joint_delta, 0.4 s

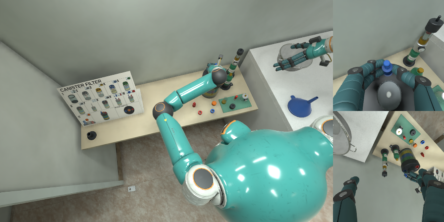R joints 87 122 -65 128 117 -57 -90, 377 -353 365, 51 28 -82, -47 88 1, 126, tips 0 -75 146, 12 74 147, -12 74 147. L joints 81 24 -65 96 -143 68 -37, 545 -120 204, 63 -39 -67, -57 -82 -6, 12, tips 0 14 143, 12 -15 146, -12 -16 146. Torso joints 483. Base. Camera 73 285 988, 38 -5 -93, -33 -94 -8

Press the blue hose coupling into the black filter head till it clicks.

R505505504502503498499500i500500500m500500500 L514502504500522515494488t500465477i500530485m500533482 B500500500
